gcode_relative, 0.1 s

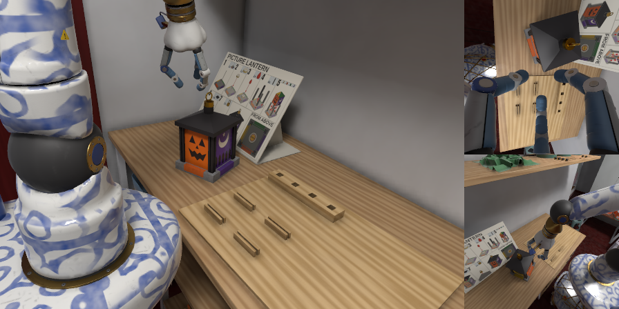R 379 250 293, 24 19 -95, 91 -38 16, 43, tips 0 -30 146, 26 14 147, -26 15 146. Base. Camera 36 -435 496, 50 73 -46, 84 -54 5

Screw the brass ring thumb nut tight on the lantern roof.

M2
